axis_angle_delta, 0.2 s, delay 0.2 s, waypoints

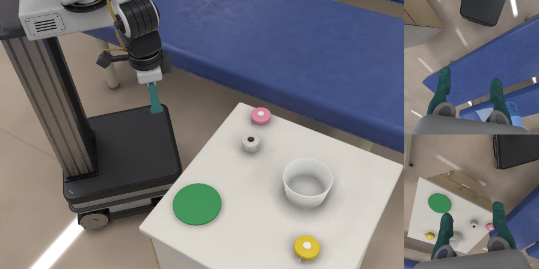R 170 -509 194, 0 0 -100, 0 100 0, 72. L 402 -22 253, 0 0 -100, 0 100 0, 72. Camera 166 -1261 887, 9 66 -75, 97 -21 -7

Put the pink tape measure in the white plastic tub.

right position: 0.0 -0.1 -3.8; rotation: -0.82 -0.58 -0.02 0.1
left position: 0.0 0.0 -3.8; rotation: -0.73 -0.65 -0.22 0.1
